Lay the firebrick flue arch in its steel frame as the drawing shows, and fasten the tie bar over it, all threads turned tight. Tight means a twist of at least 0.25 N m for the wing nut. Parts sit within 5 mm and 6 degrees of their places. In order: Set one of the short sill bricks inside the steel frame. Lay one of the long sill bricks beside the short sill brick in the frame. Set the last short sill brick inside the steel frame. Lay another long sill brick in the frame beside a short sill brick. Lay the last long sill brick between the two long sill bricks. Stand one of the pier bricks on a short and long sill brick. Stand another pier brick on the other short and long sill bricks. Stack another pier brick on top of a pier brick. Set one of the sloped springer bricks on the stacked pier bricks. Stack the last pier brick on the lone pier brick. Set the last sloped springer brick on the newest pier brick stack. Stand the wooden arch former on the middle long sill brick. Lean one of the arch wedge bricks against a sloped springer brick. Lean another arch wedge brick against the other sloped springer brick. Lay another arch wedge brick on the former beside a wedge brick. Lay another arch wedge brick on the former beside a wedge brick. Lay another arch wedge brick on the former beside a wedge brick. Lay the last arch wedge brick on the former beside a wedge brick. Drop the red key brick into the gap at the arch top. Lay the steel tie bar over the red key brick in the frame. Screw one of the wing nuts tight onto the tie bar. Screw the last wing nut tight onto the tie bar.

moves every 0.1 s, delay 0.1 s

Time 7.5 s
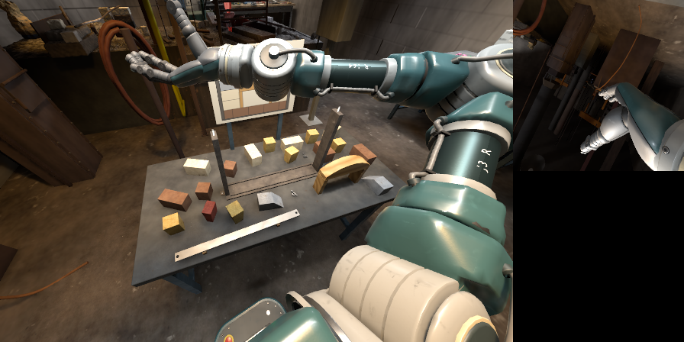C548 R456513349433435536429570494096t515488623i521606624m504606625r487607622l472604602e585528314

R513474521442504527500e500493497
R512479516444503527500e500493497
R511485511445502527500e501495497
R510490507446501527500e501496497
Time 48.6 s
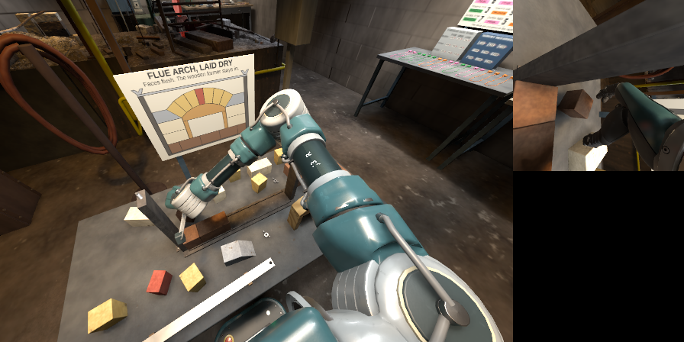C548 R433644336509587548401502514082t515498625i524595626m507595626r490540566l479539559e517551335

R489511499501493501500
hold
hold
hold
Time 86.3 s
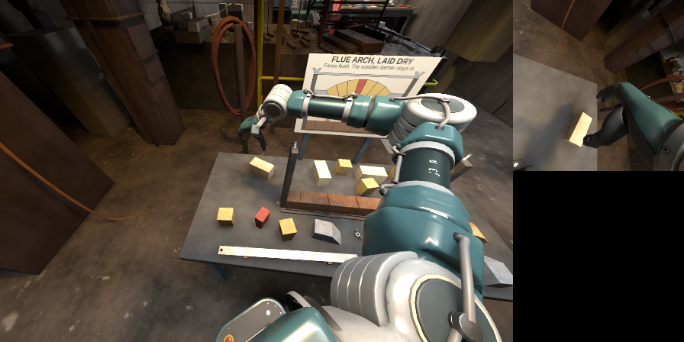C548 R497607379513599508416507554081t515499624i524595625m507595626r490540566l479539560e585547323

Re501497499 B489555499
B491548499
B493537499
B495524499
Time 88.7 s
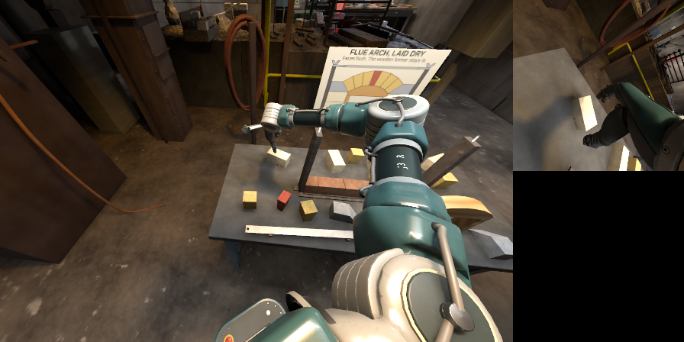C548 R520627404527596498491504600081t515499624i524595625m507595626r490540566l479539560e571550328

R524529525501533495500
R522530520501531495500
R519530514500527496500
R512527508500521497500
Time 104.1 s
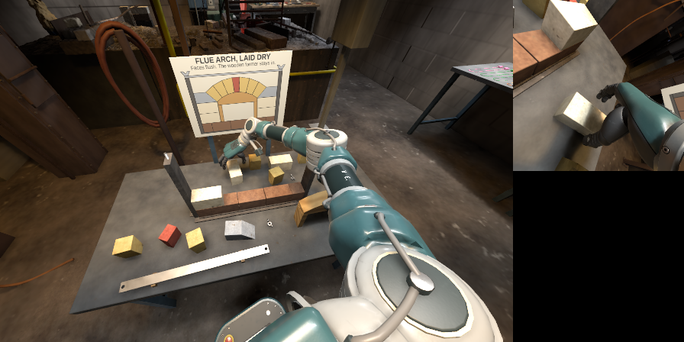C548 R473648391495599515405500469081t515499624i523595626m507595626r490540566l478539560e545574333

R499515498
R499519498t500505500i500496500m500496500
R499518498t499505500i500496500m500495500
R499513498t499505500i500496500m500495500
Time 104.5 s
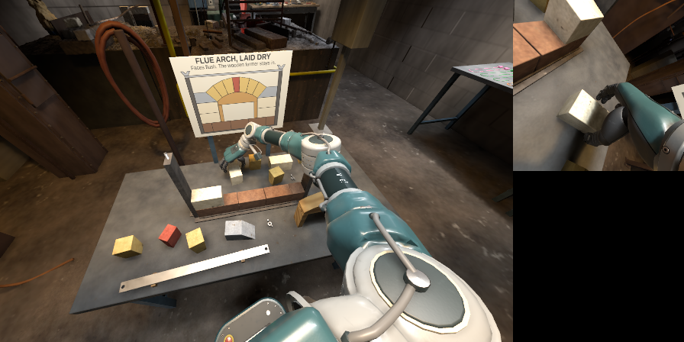C548 R473655391496599515405501469072t516504624i523591626m507591626r490540566l478539560e542577333

R500509499t500504500i500496500m500495500
R500505499t500504500i500496500m500495500
R500503498t500504500i500496500m500495500
R500501498t500504500i500496500m500495500
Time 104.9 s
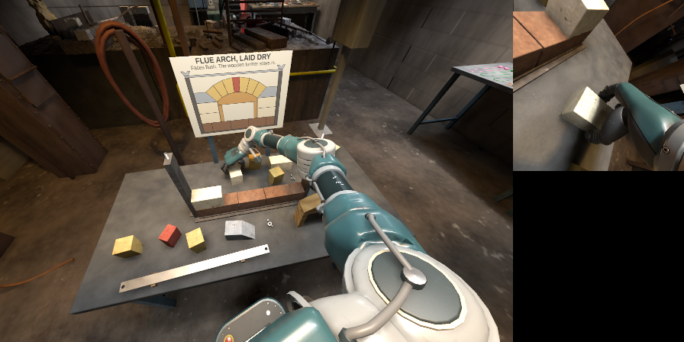C548 R473659391496599515405501469061t515509624i523585626m507584626r490540566l478539560e540580332

R500501498t500504500i500495500m500495500
Rt500504500i500495500m500499500
Rt500499500i501495500
Rt501507500i500497500m500496499
Rt502523497i499490499m499488497r500500498l501501498
Rt503537491i498483497m499481495r500500497
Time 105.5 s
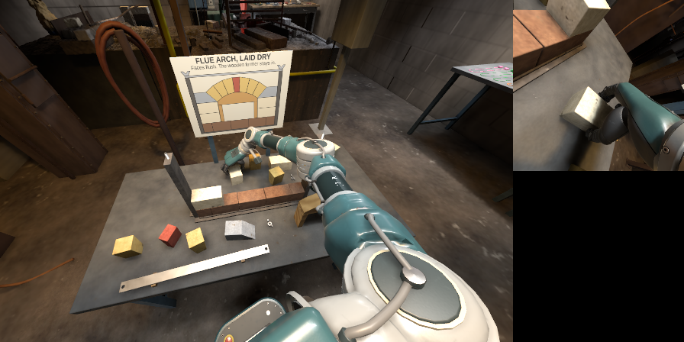C548 R473659391496599515405501469054t515511625i524581626m507581626r490540566l478539560e539580332

Rt503539488i498480496m499480494l501501497
R500497498500501500500t504540488i499478496m500478494r500500497
R500488498500503500500r500500497l500500498
R501476498500506500500l500500498
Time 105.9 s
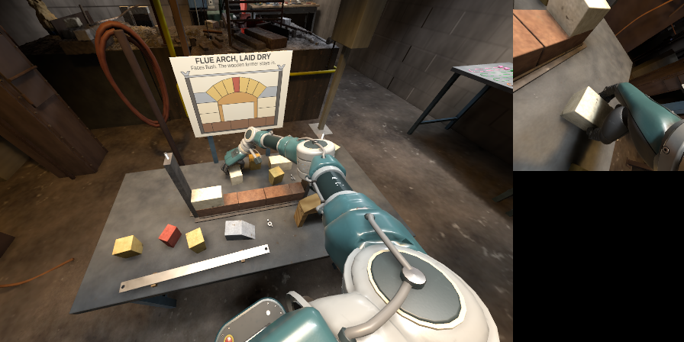C548 R473659391496599515405501469051t515515624i523580625m506580625r490540563l479540556e540580332

R505462497501511500500t503540488r500500497l500500498e529473504
R511452494501516500500
R523447490500522500500r500501497l500501498
R533450486500527500500
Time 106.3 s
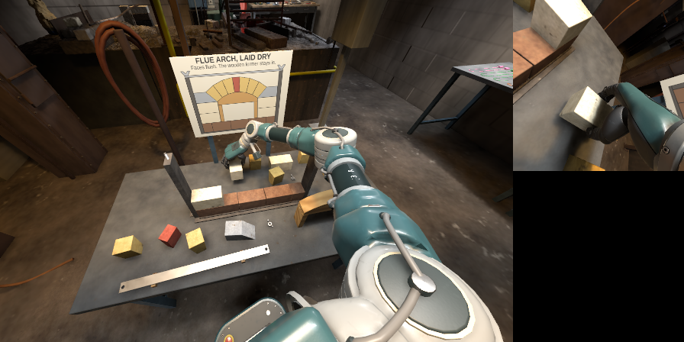C548 R476646390499599516401502485050t515514625i524580625m507580625r490540559l479540554e553570332

R541459482500531500500
R543469479499532501500r500501498l500501498e551468478
R544477477499531501500e544477475
R544482477500531500500
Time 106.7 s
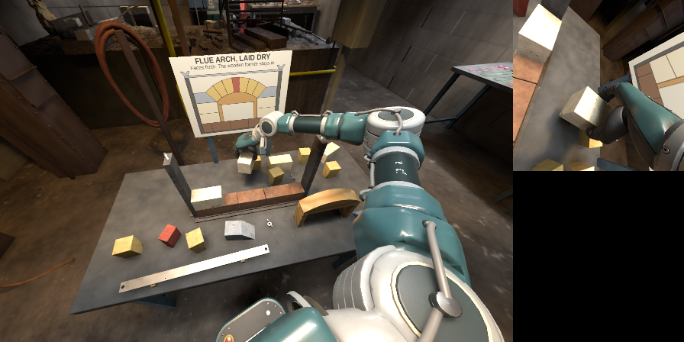C548 R493630384507598516404502528050t515514625i524580625m507580625r490541557l478541552e576554325

R545488474499533500500r500502499
R546491472499534500500
R547497470500535499500
R546503469500535499500
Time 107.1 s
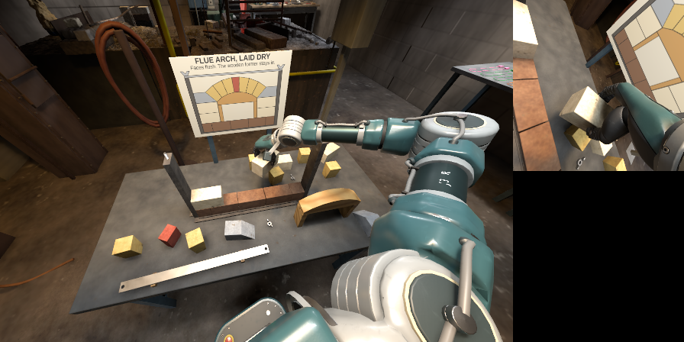C548 R512624374513598511428502569050t515514625i524579625m507580625r490543556l478542551e593552312

R541512470500532500500
R535519474500528499500
R525522480499522499500
R515521488499516499500
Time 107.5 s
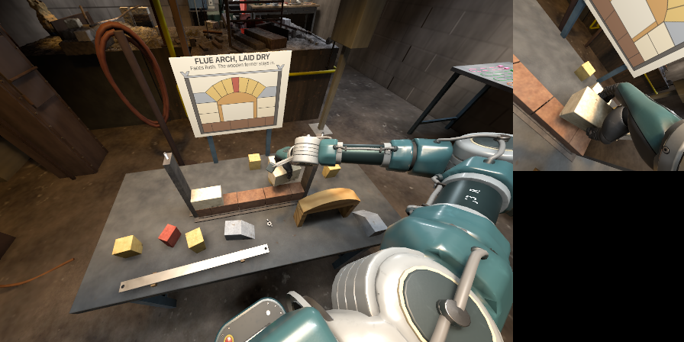C548 R530628362517598505467501594050t515514625i524579625m507580625r490543556l478542551e602555301

R507514494499509499500
R502505497
hold
hold
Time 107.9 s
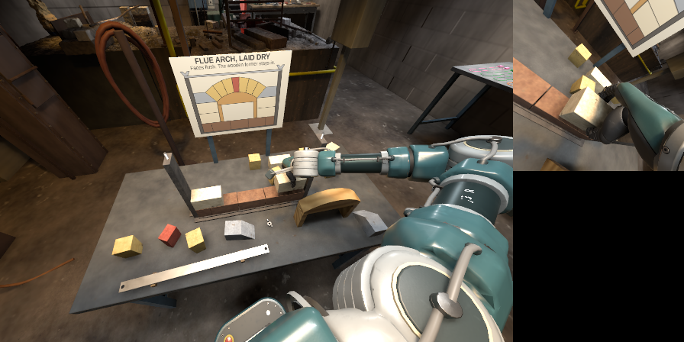C548 R534635358518598502481502598050t515514625i524579625m507580625r490543556l478542551e602555302

R502503499
R504508500500501500500
R505510500
R504508500
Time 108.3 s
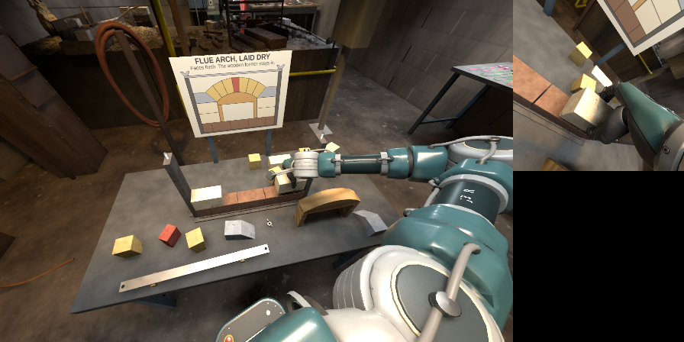C548 R536637358518598502482502598050t515514625i524579625m507580625r490543556l478542551e602556302

R503506500
R502504499
R501503499
R501502499
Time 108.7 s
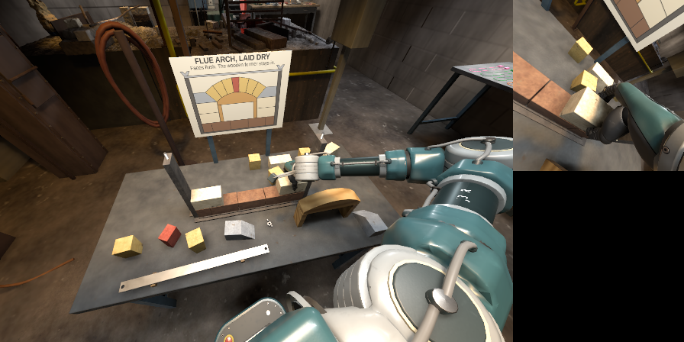C548 R537640359518598502482502598050t515514625i524579625m507580625r490543556l478542551e602556302

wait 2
R500500499t503531492i498484497m499484496
Rt501511499i499495500m499494499
Rt500499500i500501500m500501500
R500499498t500499500i500501500m500501500
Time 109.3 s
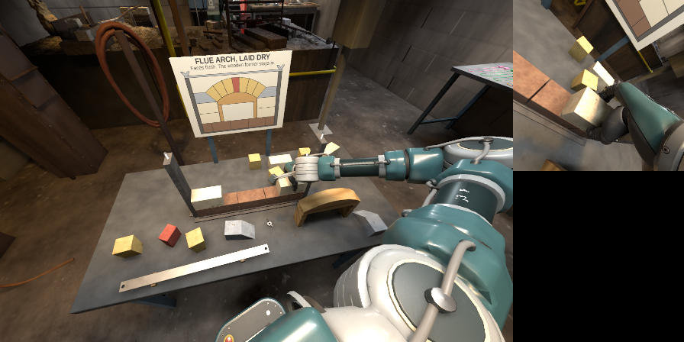C548 R537641359518598502482502598053t515512625i524580626m507580626r490543556l478542551e602556302

Rt500499500i500502500m500502500
Rt500499500i500502500m500502500
Rt500494500i500505500m500505500r500499501l500499501
R500496499t500490500i500510500m500510500r500499502
R499486499t500487500i500514500m499514500r500498506l501498505
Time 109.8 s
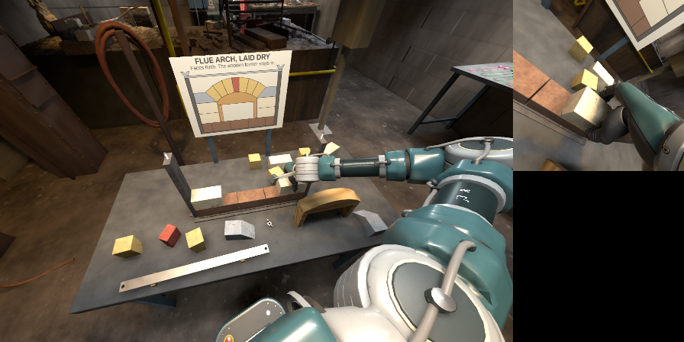C548 R537641359518598502482502598062t516508625i524585626m507585626r490543556l478541551e602556302

R497475499500498500500t500492500i500509500m499509500r500499504l501499504
R490463502500494500500i499502500m499503500r500498506
R484455509500490500500r500499505l501499503
R488453526500487499500
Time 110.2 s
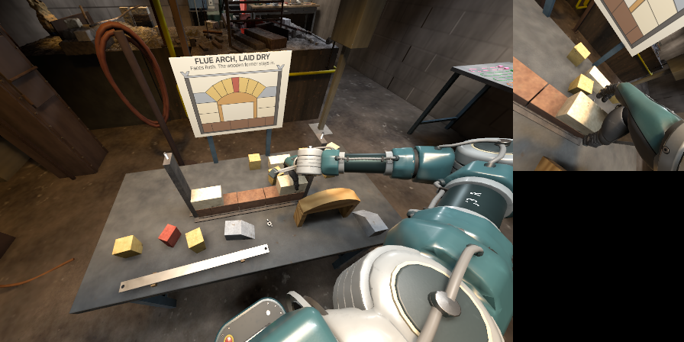C548 R534629360518598502476502597082t515498625i524595626m506596626r490540562l479540556e603555300

R495456541500486499500t500501500l500499502
R499463549500490500500r500500501l500500502
R499470548500494501500
R498477539
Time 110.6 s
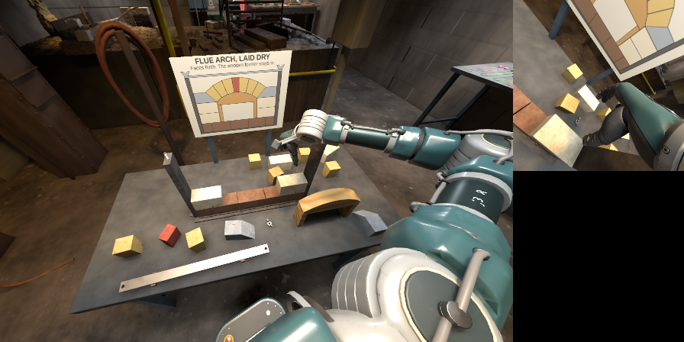C548 R532614375518598504462503592081t516499625i523595626m506595626r490540565l479538558e601553303

R497483528
R497491514
R499496504
hold
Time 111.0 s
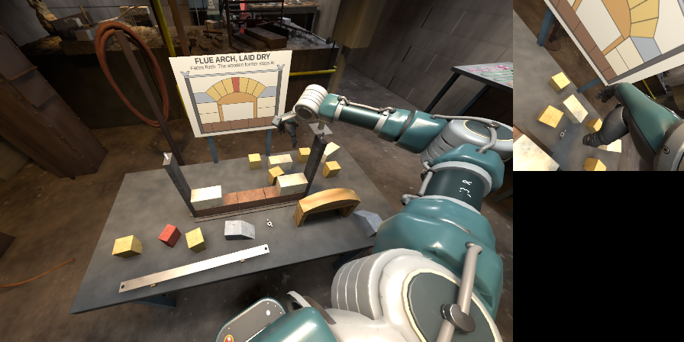C548 R532607388517598504459503591081t516499625i523595626m506595626r490540566l479539559e596552309

R500499498501500500500
hold
hold
B500497500
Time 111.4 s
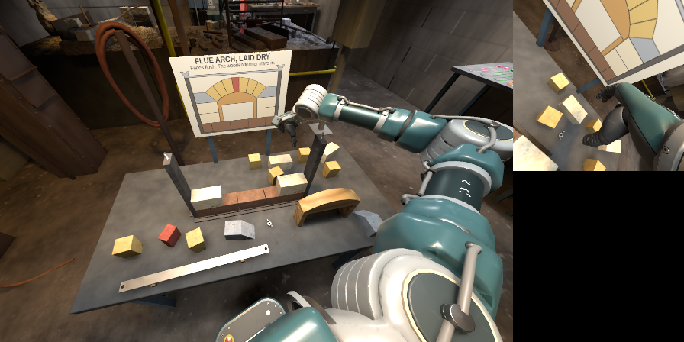C548 R532606389517598505459502591081t516499625i523595626m506595626r490540566l479539559e596552309

B499491500
B498484500
B497478500
B497473500
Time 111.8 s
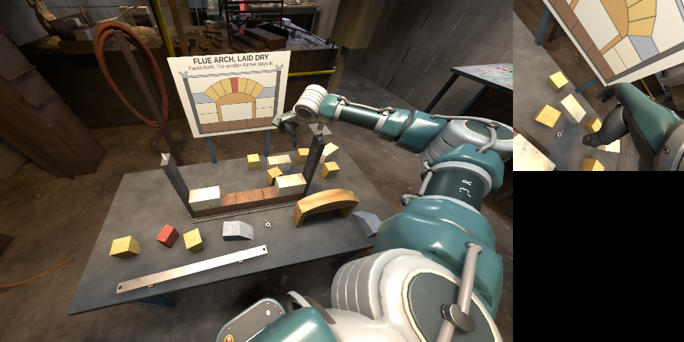C548 R532606389517598505459502591081t516499625i523595626m506595626r490540566l479539559e598552309

B496467500
B496463500
B495459500
B495456500
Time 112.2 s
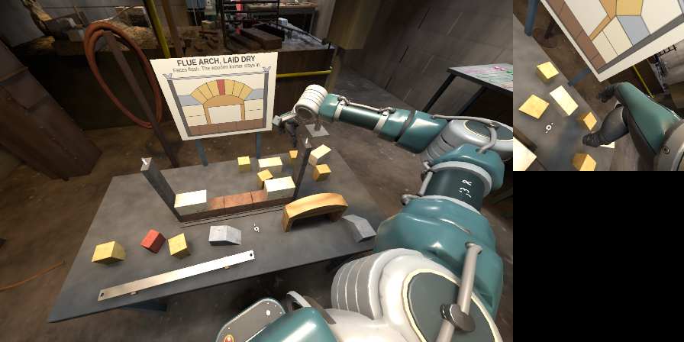C548 R532607389517598505459502591081t516499625i523595626m506595626r490540566l479539559e597552309

B495454501
B495453501
B495452500
B495453500
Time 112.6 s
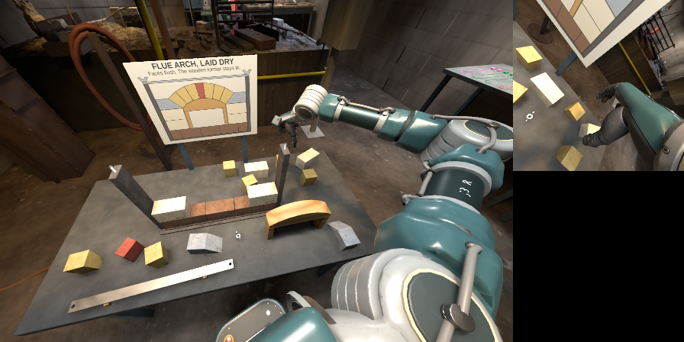C548 R532607389517598505459502591081t516499625i523595626m506595626r490540566l479539559e596552309

B495454500
B495456500
B495459500
B495464500
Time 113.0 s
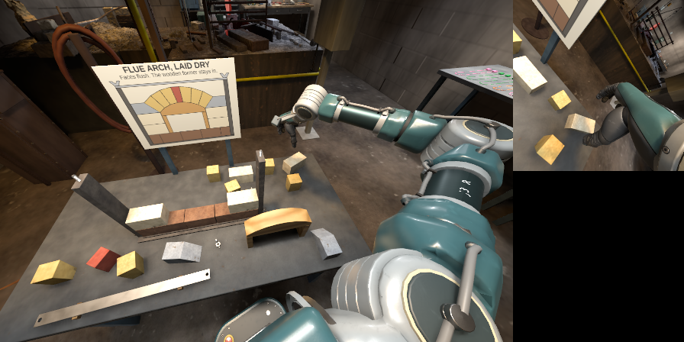C548 R531606388517598505459502591081t516499625i523595626m506595626r490540566l479539559e596552309

B496468500
R499499498 B497473500
B498478500
B498485500
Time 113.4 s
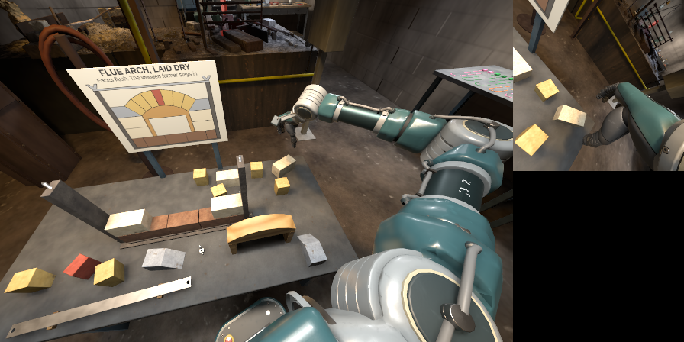C548 R531606388517598505459502591081t516499625i523595626m506595626r490540566l479539559e596552309

B499491500
hold
hold
hold
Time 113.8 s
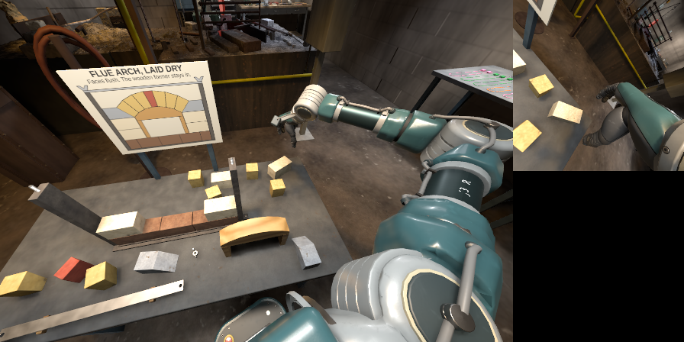C548 R531606388517598505459502591081t516499625i523595626m506595626r490540566l479539559e596552309

hold
hold
R500508502
R499518506500499500500
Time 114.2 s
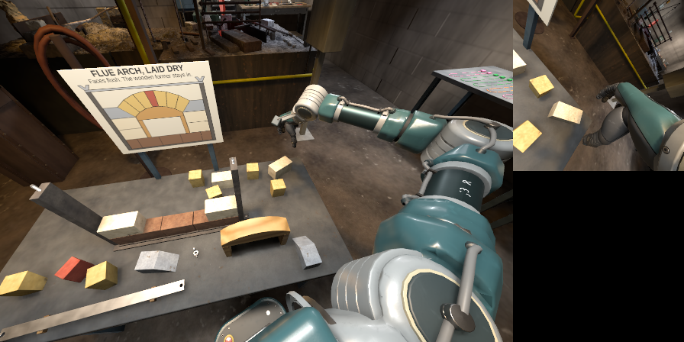C548 R532607389517598505459502591081t516499625i523595626m506595626r490540566l479539559e596552309

R499530509500496500500
R499539511501494500500
R499548512501491500500
R498553513500489500500
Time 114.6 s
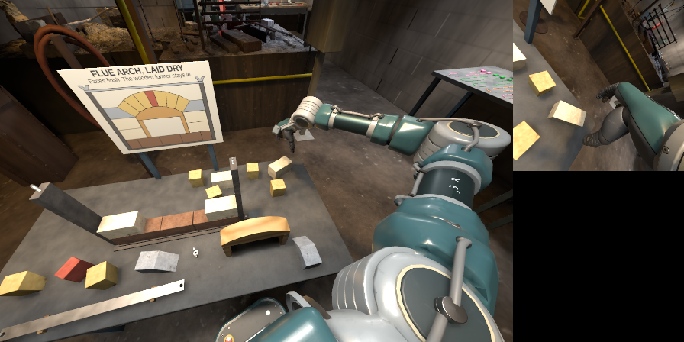C548 R531621393517598506453502588081t516499625i523594626m506595626r490540566l479539559e593555313

R498552512500490500500
R498546509501491500500e484511513
R499537504501494501500e488509509
R500526501501496501500e492508505
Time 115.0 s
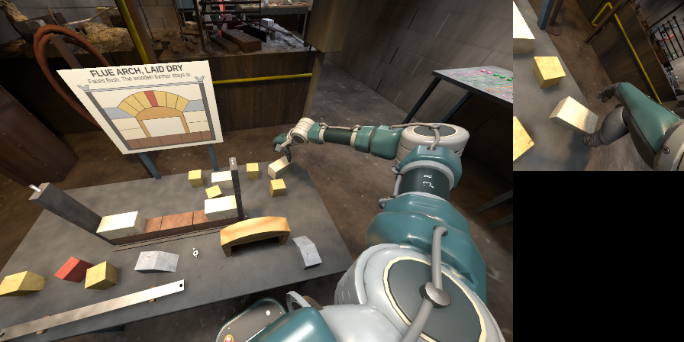C548 R531641398516598508442503582081t516499625i523594626m506595626r490540566l479539559e588559317

R500514499e496505502
hold
hold
hold
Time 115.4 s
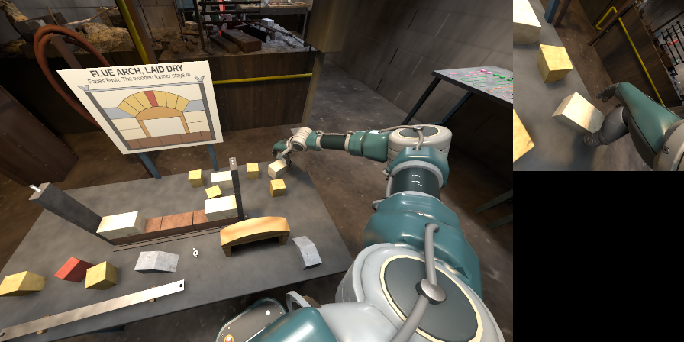C548 R531648399515599509439502579081t516499625i523594626m506595626r490540566l479539559e585561318

R499499498
hold
R499504498t499503500i500497500m500496500
R499513498
R499519498t500503500i500497500m500496500
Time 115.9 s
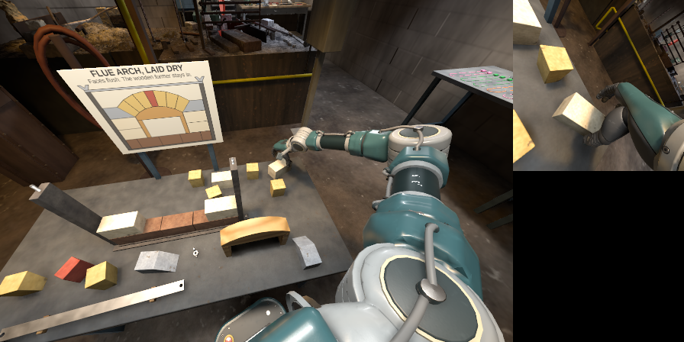C548 R531649399515599509439502579079t515500625i523594626m506594626r490540566l479539559e585561318

R499519498t500503500i500497500m500495500
R499516498i500497500
R499511499501501499500t500503500i500497500m500495500
R499507499t500503500i500497500m500495500
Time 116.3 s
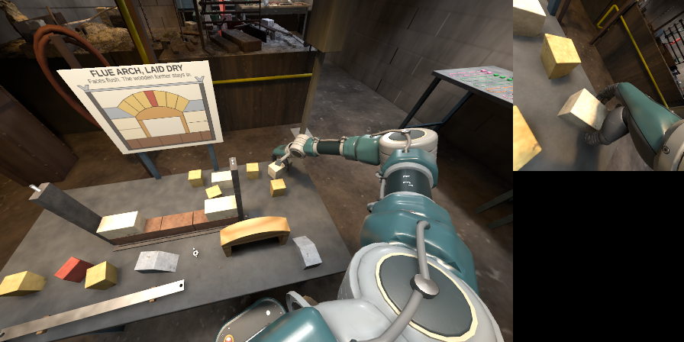C548 R531657398515599509439502579070t515504625i523590626m506588626r490540566l479539559e583565320

R499504498i500497500m500495500
R500502498t500503500i500497500m500495500
R500501498t500503500i500497500m500495500
Ri500497500m500494500
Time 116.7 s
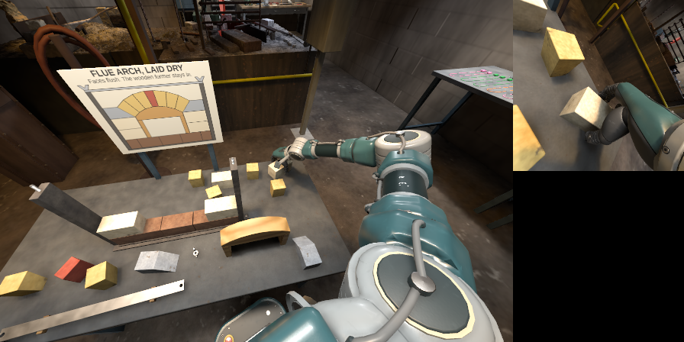C548 R531659398515598509440502580063t515507625i523586626m506582626r490540566l479539559e582566320

Rt500503500i500497500m500499500
Rt500503500i500496500
Rm500500499
Rt500503500i501496500
